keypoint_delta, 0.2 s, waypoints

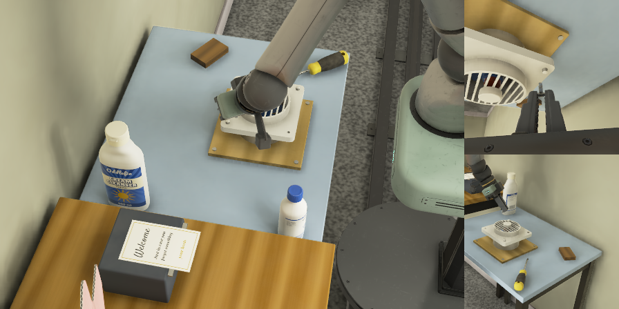R 9 1057 1009, -23 80 55, -93 -1 -38, 8. Camera 1932, 0 77 64, 100 0 0

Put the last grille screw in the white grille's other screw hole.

R554488484474472522490473526
